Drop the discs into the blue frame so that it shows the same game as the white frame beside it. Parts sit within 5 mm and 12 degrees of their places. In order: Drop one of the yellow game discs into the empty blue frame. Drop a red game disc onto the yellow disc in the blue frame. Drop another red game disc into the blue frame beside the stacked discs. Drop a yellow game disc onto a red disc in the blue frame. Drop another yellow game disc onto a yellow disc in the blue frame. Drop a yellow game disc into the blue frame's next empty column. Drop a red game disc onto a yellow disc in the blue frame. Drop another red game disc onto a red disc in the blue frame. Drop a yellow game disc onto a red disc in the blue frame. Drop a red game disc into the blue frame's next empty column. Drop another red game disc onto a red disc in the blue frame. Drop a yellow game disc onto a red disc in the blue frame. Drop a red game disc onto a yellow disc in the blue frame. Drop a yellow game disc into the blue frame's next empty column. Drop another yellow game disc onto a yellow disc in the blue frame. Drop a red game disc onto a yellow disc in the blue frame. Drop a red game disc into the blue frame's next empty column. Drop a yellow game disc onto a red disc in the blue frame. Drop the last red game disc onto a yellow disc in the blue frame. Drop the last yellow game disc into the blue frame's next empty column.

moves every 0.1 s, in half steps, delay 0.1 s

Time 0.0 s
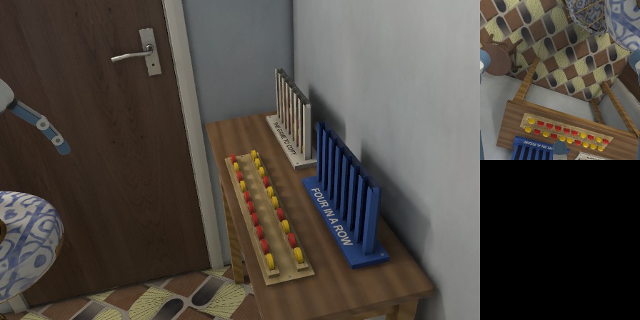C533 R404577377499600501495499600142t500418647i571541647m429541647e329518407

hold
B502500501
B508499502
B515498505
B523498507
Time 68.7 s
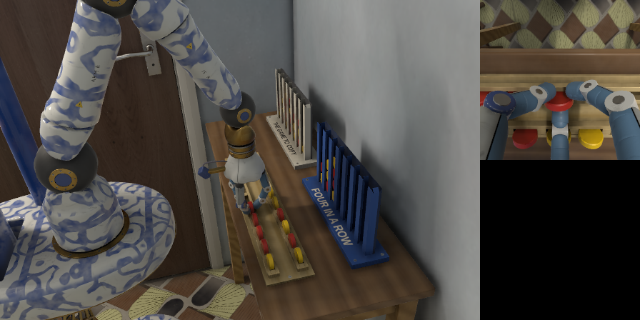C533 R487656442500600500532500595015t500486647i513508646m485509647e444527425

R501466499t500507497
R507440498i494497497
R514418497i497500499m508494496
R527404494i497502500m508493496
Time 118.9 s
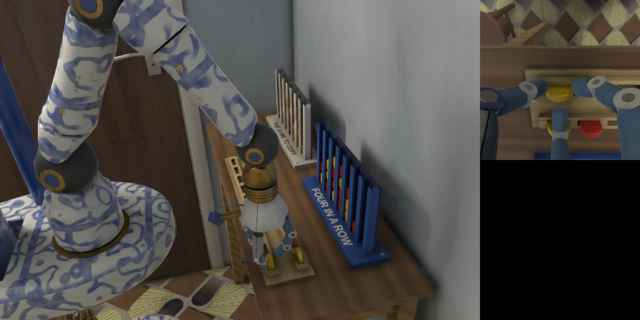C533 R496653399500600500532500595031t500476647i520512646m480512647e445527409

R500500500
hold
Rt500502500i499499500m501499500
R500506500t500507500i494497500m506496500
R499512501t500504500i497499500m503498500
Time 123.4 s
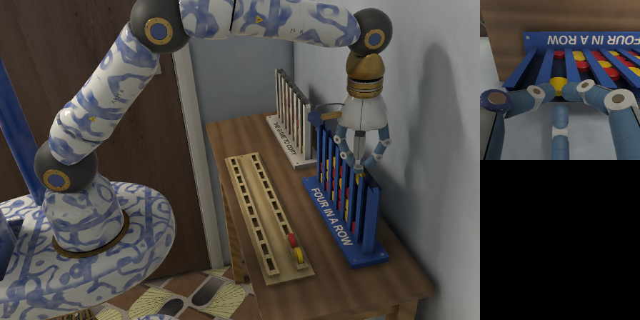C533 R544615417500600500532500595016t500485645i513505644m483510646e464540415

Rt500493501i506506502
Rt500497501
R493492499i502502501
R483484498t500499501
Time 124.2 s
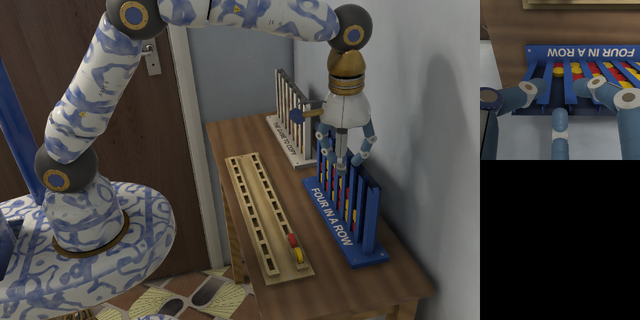C533 R534613415500600500532500595031t500476647i520511646m479512647e456533415

R406542487
R417558490
R434576492
R450590495
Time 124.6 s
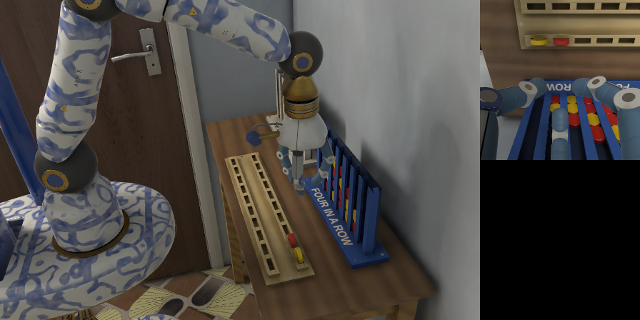C533 R515623414501600500532500595031t500476647i520511646m479512647e442525414

R470598497
R484602499
R493588499
R497568500
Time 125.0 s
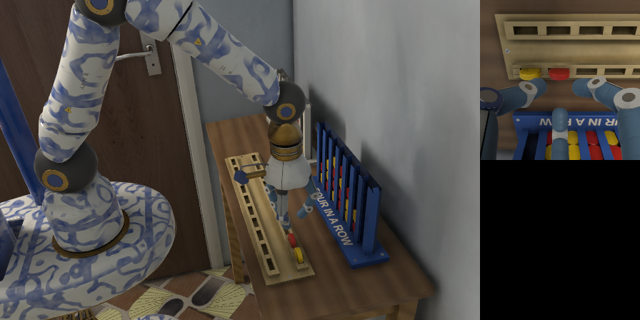C533 R509643413500600500532500595031t500476647i520512646m479512647e446527414

R500548500
R500536500e520514508
R500522500
hold
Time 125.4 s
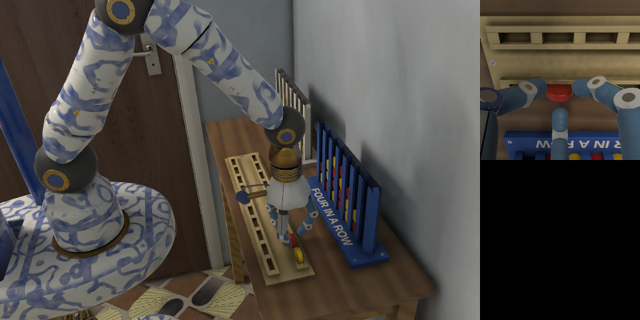C533 R509653413500600500532500595031t500476647i520512646m479512647e452531414

hold
R500506500t500502500m501499500
R500514500t500507500i495497500m506497500
R500514500t500509500i493496500m507496500
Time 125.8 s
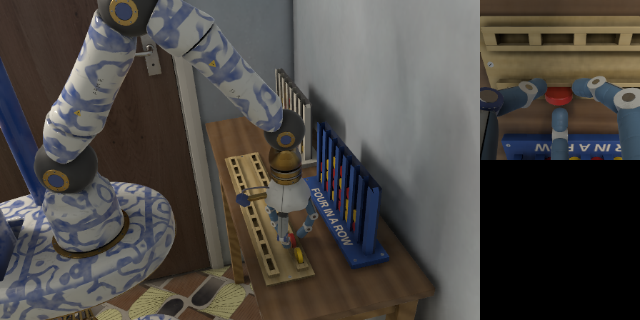C533 R509655413500600500532500595030t500477647i520511646m480512647e453532414

R500510500t500504499i495497499m505497498
Rt500502500i499500500m502499500
R500502500t500504500i496498500m504498500
Rt500503499i498499499m502499499
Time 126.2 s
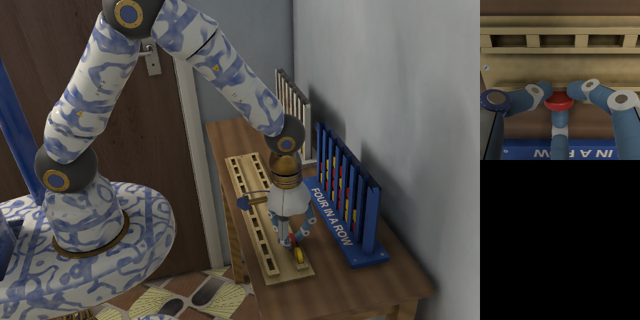C533 R509657413500600500532500595018t500483646i515509646m485508646e455533414

Rt500506498i493496497m507496497
R500498500t500501500i498499500m500499500
R500484500t500502500i498499500m503498499
R501464499t500504498i495499498m508495496
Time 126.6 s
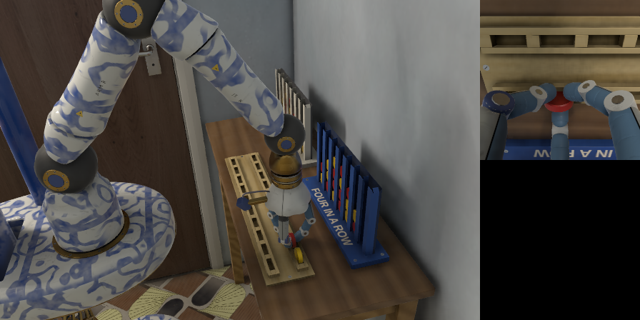C533 R509656413500600500532500595012t500487646i512506645m486508647e455533414

R506438500t500506497i493498497m510494495
R510416501t500506497i493498497m510494495
R517402502
R526396502i495500498
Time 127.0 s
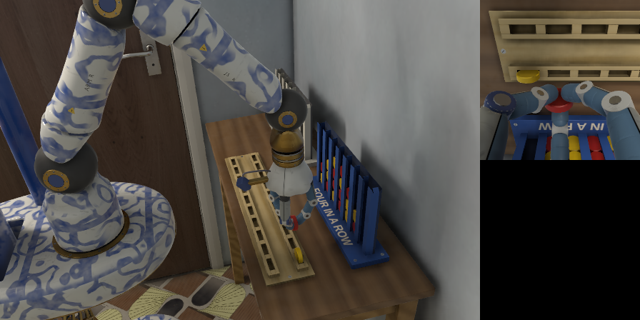C533 R510642413500600500532500595008t500489645i510504644m487507646e448528414

R536396503
R545398503t500503499i496502499
R555404504
R563412506
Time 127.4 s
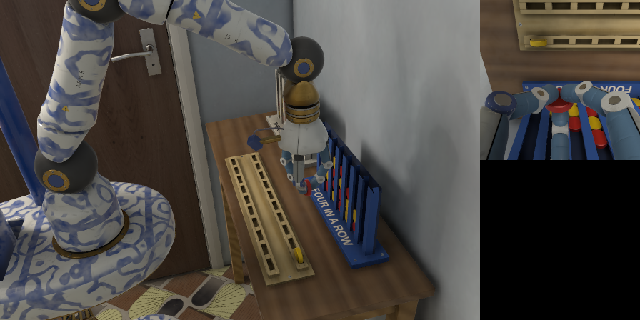C533 R518620414500600500532500595008t500489645i510504644m487508646e443526415

R575428509
R584446512
R584474512i495503499m509493495
R575498509
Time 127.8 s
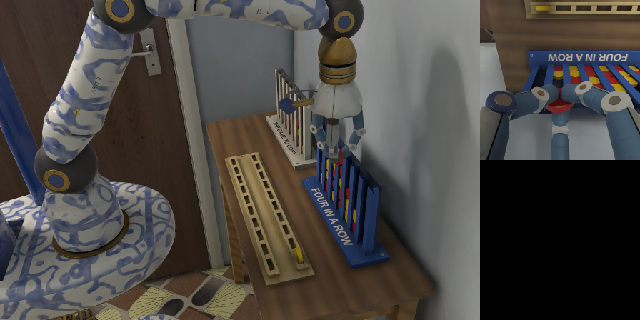C533 R534606415500600500532500595008t500489645i510504645m487508646e452531415

R553520507
R531532504
R514534502
R506528500
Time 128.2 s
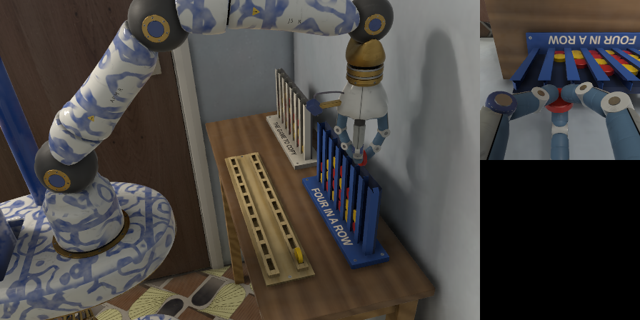C533 R544611416499600500532500595008t500489645i509505645m487507646e463539415

R500516500
R500506500
hold
hold
R500504500t499502499i497502499m508494496
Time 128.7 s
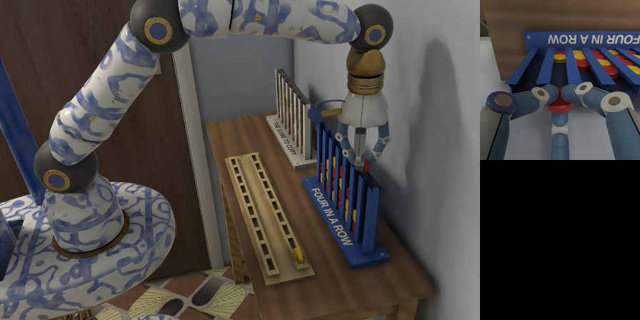C533 R544614417500600500532500595008t500489645i509505645m487507646e463540415

R499508501t500501500i499501500m503498499
R500510503t500499500i501500500m499500500
R501508501t500498500i501501500m499501500
Rt500498500i502502500m499501499
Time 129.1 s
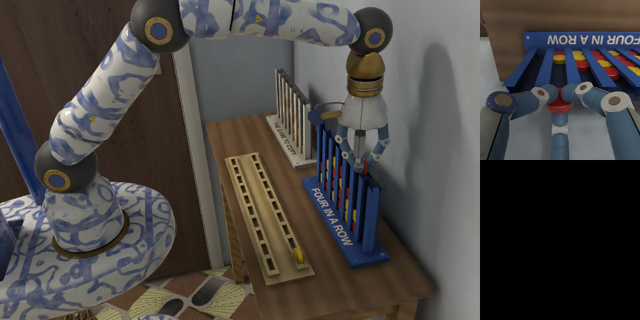C533 R544615417500600500532500595009t500489646i509505645m486508647e464540416

Rt500497500i502502500m498501499
Rt500493500i506504500m495503499
Rt500490501i508505501m493504500
Ri508505502m496503501
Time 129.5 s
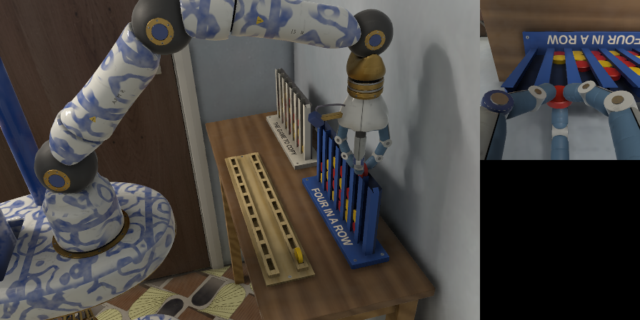C533 R544616417500600500532500595016t500485645i512507645m483509646e464540416

R497498500t500495501
R491490498i503502501
R480482492t500499500
R455484481t500499500
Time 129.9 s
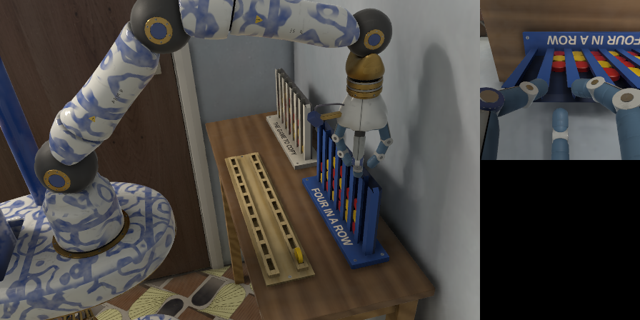C533 R544615417500600500532500595030t500477647i520511647m479512647e463539416

R431490472
R413506464
R409524460
R416544459
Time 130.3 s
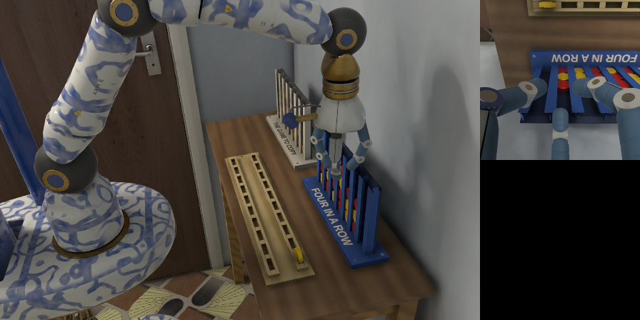C533 R530613412501600500532500595031t500476647i520512647m479512647e451530414

R425560461
R442578472
R458592478
R477598487
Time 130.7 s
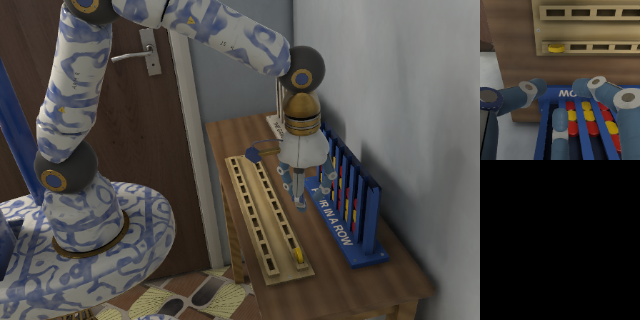C533 R515626404500600500532500595031t500476647i520512647m479512647e443526411

R485600492
R494584497
R499566499
R500546500
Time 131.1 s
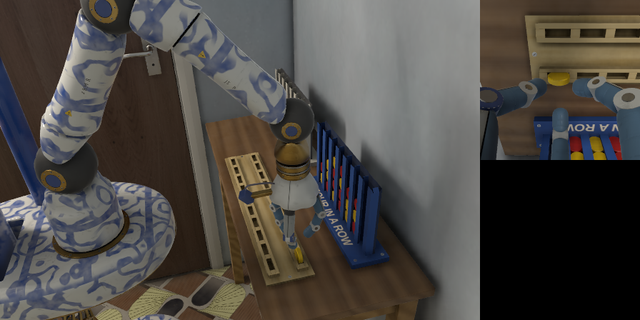C533 R511646402500600500532500595031t500476647i520512647m479512647e450530410

R500534500
R500518500
R500506500
hold
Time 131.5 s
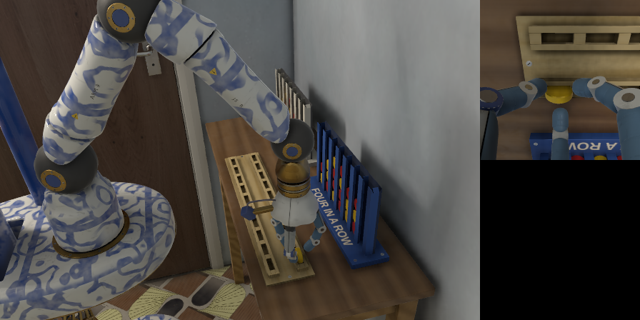C533 R511654402500600500532500595031t500476647i520512647m479512647e454533409

hold
R500506500t500502500i498499500m503498499
R500512500t500508500i493496500m505497499
R500514500t500511500i491495500
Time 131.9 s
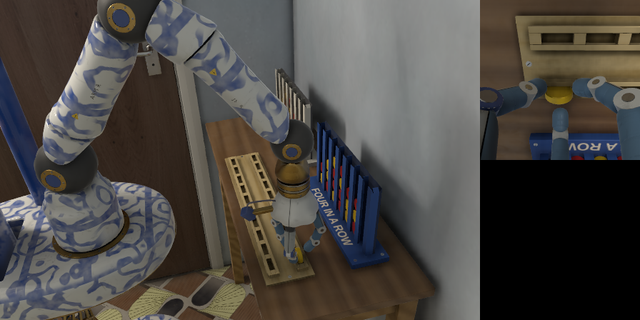C533 R511654402500600500532500595031t500476647i520512647m480512647e455533409

R500512500t500505500i496497500m504497500
Rt500504500i496497500m503498500
Rt500502500i498499500m503498500
Rm504498500
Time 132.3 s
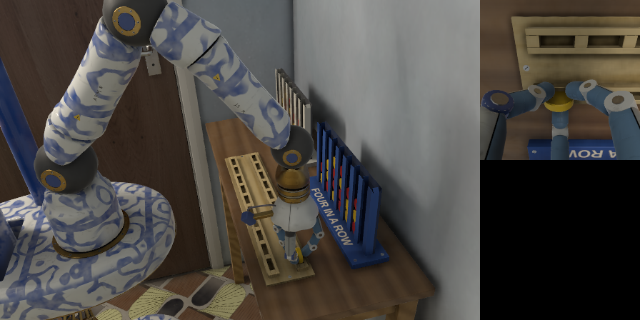C533 R511657402500600500532500595016t500485647i514507647m485509646e456534409

Rt500503499i496498498m504498499
R500496500t500506497i492496495m507496496
R500484500t500507497i491495495m508495495
R500466500t500506497m509494495
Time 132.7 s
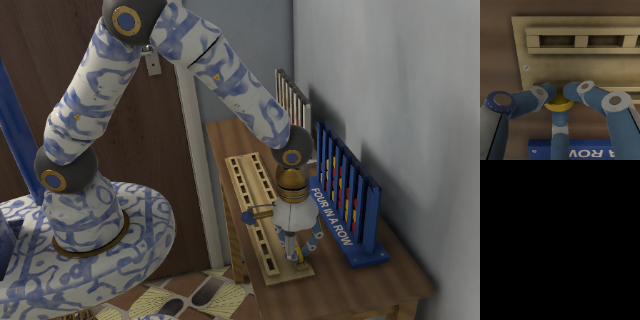C533 R511656402500600500532500595010t500488646i511505646m487508647e456534409

R504438501i495500499m510494495
R510416501
R517402502i496502499m509494495
R527396503i495502499
